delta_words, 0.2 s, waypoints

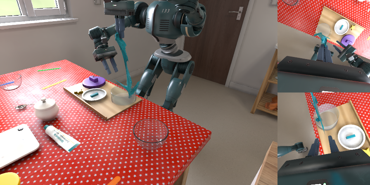R -133 336 809, 41 79 -46, -76 0 -65, 31. L -72 137 703, 1 100 0, -83 1 55, 0. Base. Camera 1196, 0 50 87, 100 0 0

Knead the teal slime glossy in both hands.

R down 1 near 2 tipaway 0 L right 0 open 3 B500500500
